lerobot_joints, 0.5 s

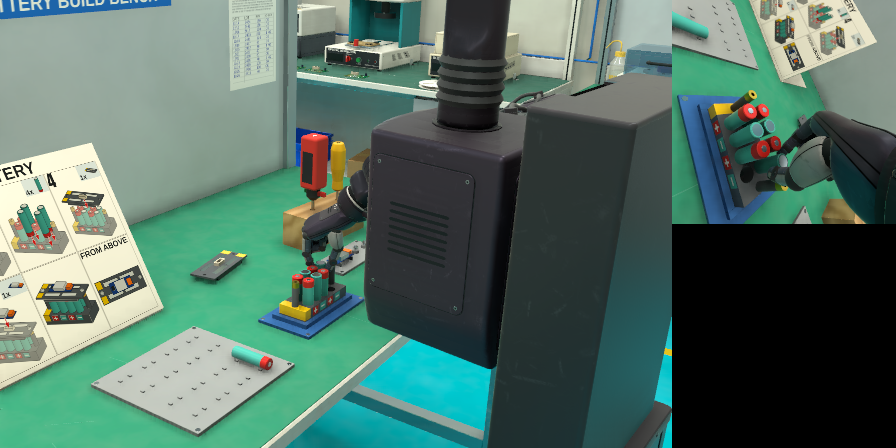R joints 79 78 -102 120 51 -36 20, 450 -267 72, 14 -15 -98, 81 59 3, 7, tips 13 26 105, 13 52 106, 6 38 53, -9 36 47, -18 35 43. Torso joints 650. Base. Camera -317 674 605, 58 -74 -35, -78 -62 3
{"j1.pos": 78.5, "j2.pos": 77.9, "j3.pos": -101.7, "j4.pos": 119.7, "j5.pos": 51.2, "j6.pos": -36.5, "j7.pos": 19.9, "grip.pos": 8, "thumb_x.pos": 12.8, "thumb_y.pos": 25.6, "thumb_z.pos": 104.8, "index_x.pos": 12.8, "index_y.pos": 51.6, "index_z.pos": 105.9, "middle_x.pos": 5.8, "middle_y.pos": 38.4, "middle_z.pos": 52.6, "ring_x.pos": -8.8, "ring_y.pos": 35.5, "ring_z.pos": 47.0, "little_x.pos": -18.2, "little_y.pos": 34.7, "little_z.pos": 42.8, "t1.pos": 649.8, "forward.pos": 0.0, "left.pos": 0.0, "turn_left.pos": 0.0}

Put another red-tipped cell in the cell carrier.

{"j1.pos": 78.5, "j2.pos": 77.8, "j3.pos": -101.7, "j4.pos": 119.7, "j5.pos": 51.2, "j6.pos": -36.5, "j7.pos": 19.9, "grip.pos": 21, "thumb_x.pos": 12.6, "thumb_y.pos": 19.7, "thumb_z.pos": 104.5, "index_x.pos": 12.7, "index_y.pos": 59.0, "index_z.pos": 105.3, "middle_x.pos": 5.8, "middle_y.pos": 37.8, "middle_z.pos": 56.1, "ring_x.pos": -8.8, "ring_y.pos": 34.0, "ring_z.pos": 49.0, "little_x.pos": -17.7, "little_y.pos": 33.7, "little_z.pos": 44.3, "t1.pos": 649.8, "forward.pos": 0.0, "left.pos": 0.0, "turn_left.pos": 0.0}
